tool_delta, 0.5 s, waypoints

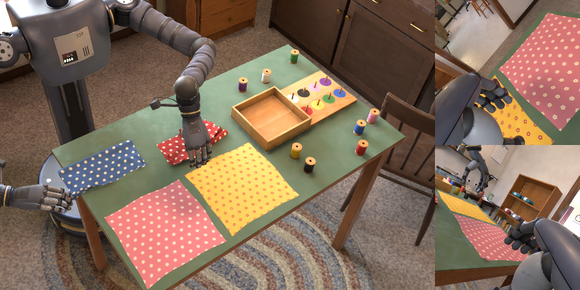R -414 1228 825, 63 77 11, 78 -62 -8, 65, tips 15 7 124, 21 87 125, 4 87 125, -13 88 122, -28 89 109. L -32 1179 978, 0 100 1, -31 -1 95, 50, tips 15 -14 124, 21 -79 126, 4 -79 126, -13 -80 121, -27 -81 110. Base. Camera 1310, 3 75 66, 100 -4 0

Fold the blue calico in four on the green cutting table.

R579409539455531463501t500500500i500500500m500500500r500500500l500500500 L500500500500500500499t500499500i500501500m500500500r500500500l500500500 B500500500
